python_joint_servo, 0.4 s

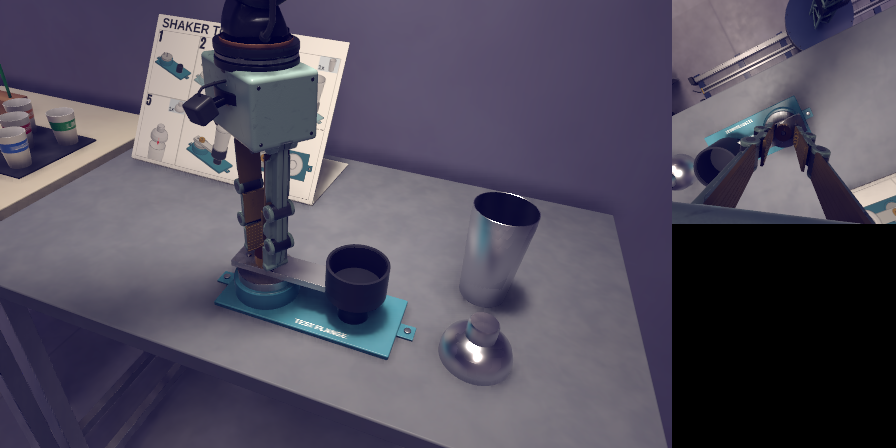R joints 48 35 119 0 26 -16, 466 -492 88, 0 0 -100, 54 84 0, 39. Torso joints 152. Camera 21 -746 467, 78 27 -56, 36 -93 5
arm.servo_j([0.845, 0.608, 2.072, -0.003, 0.462, -0.271])
arm.gripper.move(0.039)
torso.move(0.152)

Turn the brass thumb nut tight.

arm.servo_j([0.845, 0.607, 2.073, -0.007, 0.462, -0.268])
arm.gripper.move(0.000)
